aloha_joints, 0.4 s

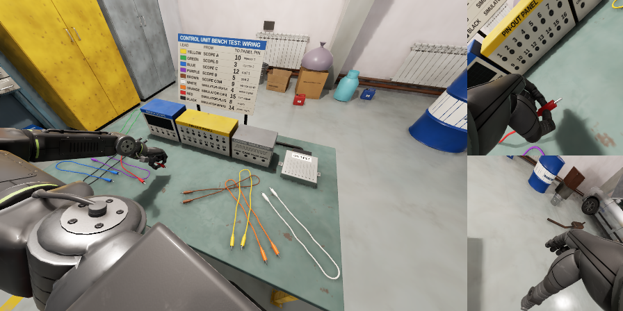R joints 38 113 -58 125 59 -42 69, 380 -486 187, 2 5 -100, 87 -50 0, 81, tips 13 -10 103, 18 89 104, 3 90 105, -11 90 102, -24 88 86. L joints 59 110 -96 104 97 -21 0, 311 558 72, -9 -8 -99, -98 -17 10, 0, tips 14 -30 89, 16 -47 91, 5 -37 54, -8 -34 49, -18 -34 44. Torso joints 734. Base. Head 35 46. Camera 117 46 605, 57 40 -72, 57 -82 0
[1.024, 1.919, -1.682, 1.814, 1.691, -0.375, 0.001, 0.00, 0.014, -0.030, 0.089, 0.016, -0.047, 0.091, 0.005, -0.037, 0.054, -0.008, -0.034, 0.049, -0.018, -0.034, 0.044, 0.671, 1.977, -1.020, 2.179, 1.033, -0.740, 1.204, 1.00, 0.013, -0.010, 0.103, 0.018, 0.089, 0.104, 0.003, 0.090, 0.105, -0.011, 0.090, 0.102, -0.024, 0.088, 0.086, 0.734, 0.000, 0.000, 0.000, 0.609, 0.802]

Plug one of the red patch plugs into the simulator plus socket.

[0.996, 1.767, -1.467, 2.073, 1.038, -0.856, 1.192, 0.00, 0.018, -0.050, 0.077, 0.020, -0.027, 0.076, 0.005, -0.037, 0.053, -0.008, -0.034, 0.048, -0.018, -0.034, 0.043, 0.671, 1.976, -1.020, 2.177, 1.035, -0.739, 1.202, 1.00, 0.013, -0.010, 0.103, 0.018, 0.089, 0.104, 0.003, 0.090, 0.105, -0.011, 0.090, 0.102, -0.024, 0.088, 0.086, 0.734, 0.000, 0.000, 0.000, 0.606, 0.802]
